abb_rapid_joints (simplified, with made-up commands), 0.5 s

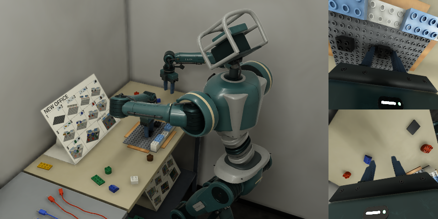R joints 84 30 -87 69 -95 88 -45, 573 -197 106, 0 -1 -100, -100 10 0, 46. L joints 89 30 -110 102 -96 70 93, 429 108 25, 1 1 -100, -35 94 0, 46. Torso joints 378. Base. Camera -675 1156 1103, 59 -62 -52, -72 -69 1
T_ROB_R: MoveAbsJ [84.2,30.1,-87.3,69.0,-95.1,88.3,-45.4], v10, fine, tool0;
T_ROB_R: g_MoveTo 45.6;
T_ROB_L: MoveAbsJ [88.5,30.4,-110.3,102.1,-96.4,69.9,93.5], v10, fine, tool0;
T_ROB_L: g_MoveTo 45.6;
Set_torso [377.6];
Set_base [0.0,0.0,0.0];

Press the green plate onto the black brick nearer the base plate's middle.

T_ROB_R: MoveAbsJ [84.2,30.1,-87.3,69.1,-95.2,88.3,-45.3], v10, fine, tool0;
T_ROB_L: MoveAbsJ [92.2,35.5,-108.7,106.8,-93.9,72.9,91.0], v100, fine, tool0;
Set_base [-0.1,0.1,0.0];
